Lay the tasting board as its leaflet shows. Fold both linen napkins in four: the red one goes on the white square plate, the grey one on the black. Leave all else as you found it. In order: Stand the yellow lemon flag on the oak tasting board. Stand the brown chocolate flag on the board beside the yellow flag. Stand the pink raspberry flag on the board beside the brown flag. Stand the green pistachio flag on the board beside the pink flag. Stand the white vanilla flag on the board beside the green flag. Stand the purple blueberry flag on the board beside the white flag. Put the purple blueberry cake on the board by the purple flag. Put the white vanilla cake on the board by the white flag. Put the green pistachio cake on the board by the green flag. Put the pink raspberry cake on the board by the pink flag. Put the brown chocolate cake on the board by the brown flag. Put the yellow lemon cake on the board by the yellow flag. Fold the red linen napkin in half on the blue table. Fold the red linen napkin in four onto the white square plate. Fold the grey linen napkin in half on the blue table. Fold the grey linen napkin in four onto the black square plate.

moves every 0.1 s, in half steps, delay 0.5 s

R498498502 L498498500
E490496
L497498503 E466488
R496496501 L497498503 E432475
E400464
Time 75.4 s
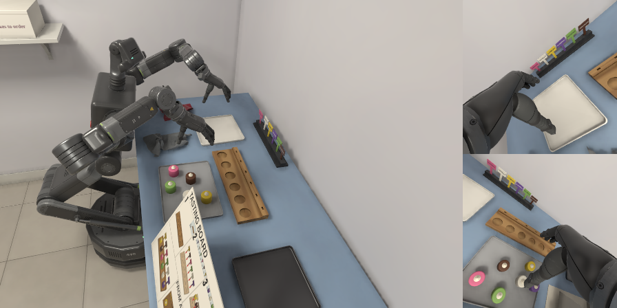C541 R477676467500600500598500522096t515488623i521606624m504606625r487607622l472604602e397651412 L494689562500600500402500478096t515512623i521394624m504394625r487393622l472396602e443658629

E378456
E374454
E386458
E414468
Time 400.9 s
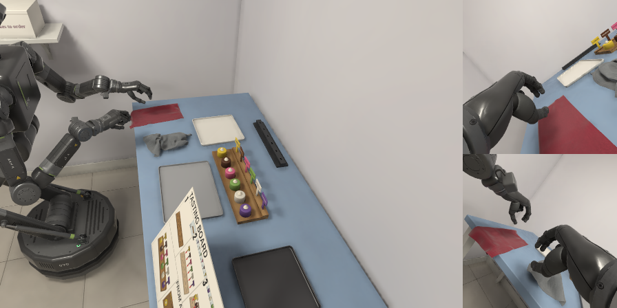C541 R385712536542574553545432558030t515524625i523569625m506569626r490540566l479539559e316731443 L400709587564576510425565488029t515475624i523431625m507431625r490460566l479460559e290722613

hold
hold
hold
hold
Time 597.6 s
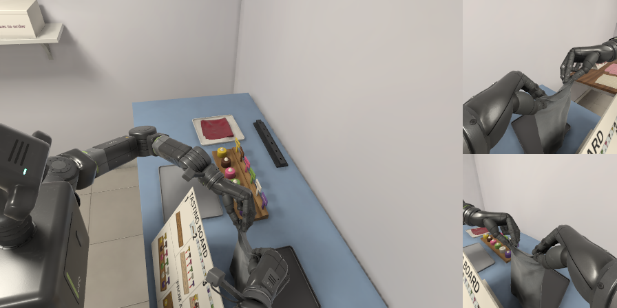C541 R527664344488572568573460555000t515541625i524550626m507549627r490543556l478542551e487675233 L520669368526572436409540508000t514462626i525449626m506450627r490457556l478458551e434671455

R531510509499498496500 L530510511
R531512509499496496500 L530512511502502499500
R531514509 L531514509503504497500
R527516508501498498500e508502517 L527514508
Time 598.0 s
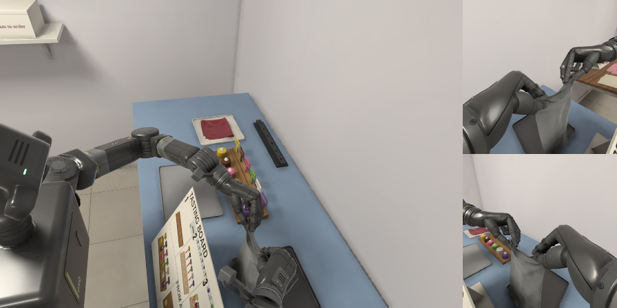C541 R532666346488572568573460555000t515541625i524550626m507549627r490543556l478542551e489676236 L525670370526572436409540509000t514462626i525449626m506450627r490457556l478458551e436671454

R515510504 L517510507
hold
R498498499501500498500
hold
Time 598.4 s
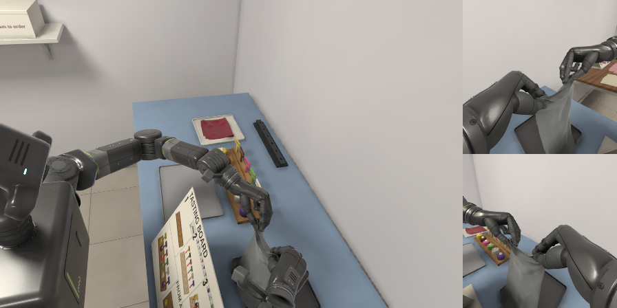C541 R539668348488572568571458557000t515541625i524550626m507549627r490543556l478542551e491677240 L532673372526572436410542510000t514462626i525449626m506450627r490457556l478458551e439672452

hold
hold
hold
hold
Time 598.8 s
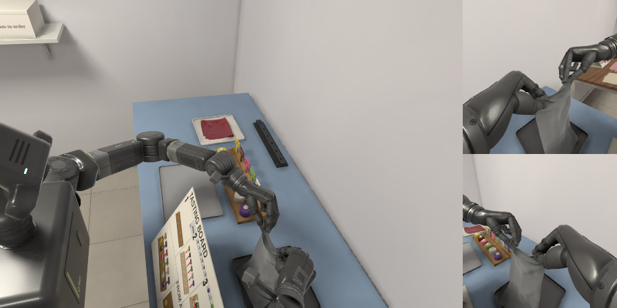C541 R543671349488572568570458557000t515541625i524550626m507549627r490543556l478542551e492677242 L536675373526573436410543512000t514462626i525449626m506450627r490457556l478458551e440673450

hold
hold
hold
R502500501 L504500501501502498500
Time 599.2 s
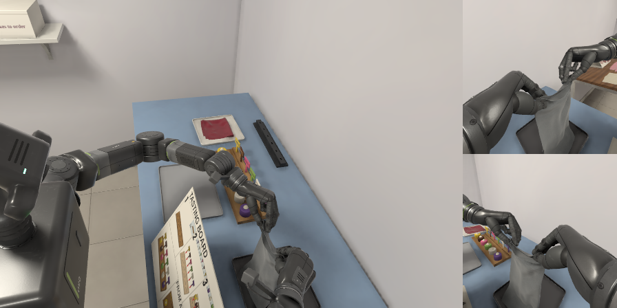C541 R543671349488572568570457557000t515541625i524550626m507549627r490543556l478542551e492678242 L536675373526573436410543512000t514462626i525449626m506450627r490457556l478458551e440673450

R508506502501498498500 L510502503
R512510503 L515504504
R513512504499498498500 L517504507501502498500
R513512504499498498500 L519506507
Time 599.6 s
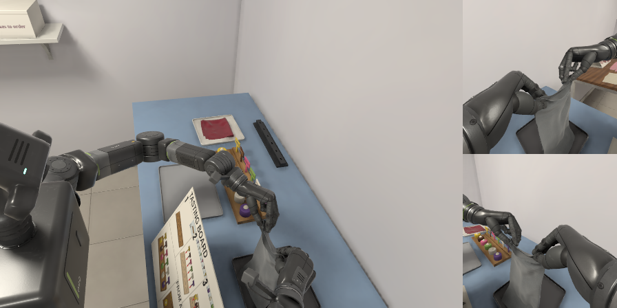C541 R543671349488572568570457557000t515541625i524550626m507549627r490543556l478542551e492678242 L536675373526573436410543512000t514462626i525449626m506450627r490457556l478458551e440673450

R515514506 L519508507501502498500
R517518505501498498500 L519510505501502498500
R517518505 L519512507502502499500
R517520505501498498500 L519516505502502499500
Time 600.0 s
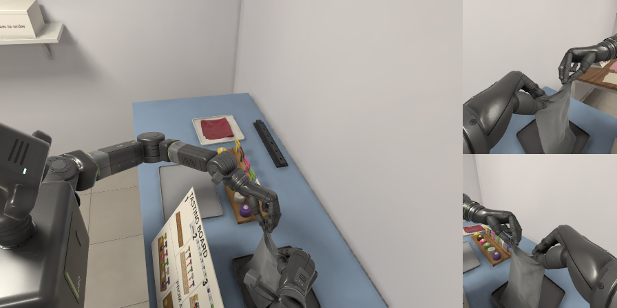C541 R545672349488572568569456558000t515541625i524550626m507549627r490543556l478542551e492678243 L538676373526572436411543513000t514462626i525449626m506450627r490457556l478458551e441673450

R517520505501498498500 L517520505501502498500
R517522505499496498500 L517524507501502498500
R517522505 L517524507501502498500
R517524505501498498500 L515524506501502498500
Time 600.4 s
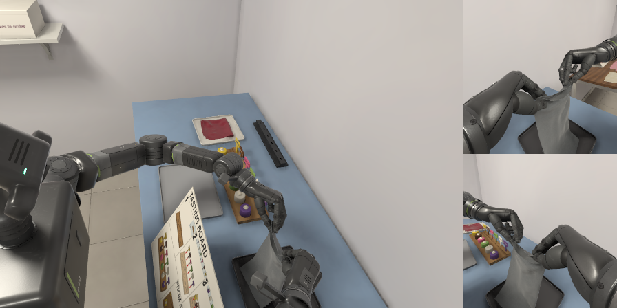C541 R548676351488573568568456559000t515541625i524550626m507549627r490543556l478542551e493680246 L543678375526573436412544514000t514462626i525449626m506450627r490457556l478458551e444674447

R517526505 L515528506501502498500e508512488
R517526505501498498500 L513528504501502498500
R517524505 L515528504502502499500
R515524504499498498500 L515528506
